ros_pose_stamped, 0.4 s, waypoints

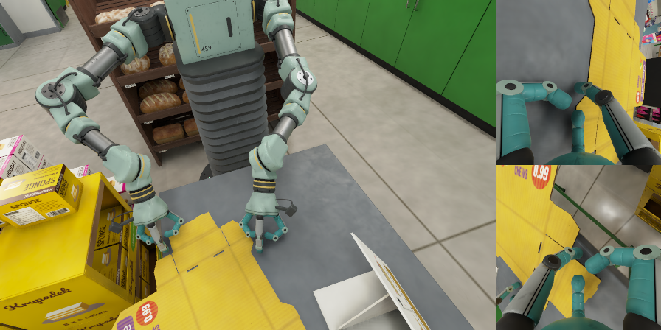R 641 -328 12, 57 3 -82, -82 -5 -57, 10, tips 0 -1 146, 16 10 109, -16 9 109. L 728 -80 10, 65 -35 -67, 59 -32 74, 10, tips 0 1 147, 16 -10 108, -16 -10 109. Base. Camera 1012 -132 640, -67 13 -73, 29 95 -10
right_pose: {position: {x: 0.6405, y: -0.3283, z: 0.0122}, orientation: {x: -0.694, y: 0.654, z: -0.207, w: 0.219}}
right_gripper: {position: 0.0099}
right_thumb: {thumb_x: 0.0000, thumb_y: -0.0009, thumb_z: 0.1465}
right_index: {index_x: 0.0164, index_y: 0.0096, index_z: 0.1087}
right_middle: {middle_x: -0.0165, middle_y: 0.0092, middle_z: 0.1087}
left_pose: {position: {x: 0.7280, y: -0.0803, z: 0.0102}, orientation: {x: 0.786, y: 0.469, z: 0.209, w: 0.345}}
left_gripper: {position: 0.0102}
left_thumb: {thumb_x: 0.0000, thumb_y: 0.0013, thumb_z: 0.1474}
left_index: {index_x: 0.0162, index_y: -0.0099, index_z: 0.1085}
left_middle: {middle_x: -0.0163, middle_y: -0.0099, middle_z: 0.1087}
base: {forward: 0.0000, left: 0.0000, turn_left: 0.000}

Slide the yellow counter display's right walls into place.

right_pose: {position: {x: 0.6408, y: -0.3278, z: 0.0074}, orientation: {x: -0.691, y: 0.658, z: -0.206, w: 0.216}}
right_gripper: {position: 0.0103}
right_thumb: {thumb_x: 0.0000, thumb_y: 0.0004, thumb_z: 0.1466}
right_index: {index_x: 0.0165, index_y: 0.0099, index_z: 0.1091}
right_middle: {middle_x: -0.0168, middle_y: 0.0092, middle_z: 0.1088}
left_pose: {position: {x: 0.7274, y: -0.0819, z: 0.0042}, orientation: {x: 0.786, y: 0.470, z: 0.206, w: 0.344}}
left_gripper: {position: 0.0092}
left_thumb: {thumb_x: 0.0000, thumb_y: -0.0014, thumb_z: 0.1460}
left_index: {index_x: 0.0160, index_y: -0.0093, index_z: 0.1087}
left_middle: {middle_x: -0.0165, middle_y: -0.0096, middle_z: 0.1092}
base: {forward: 0.0001, left: 0.0001, turn_left: 0.000}
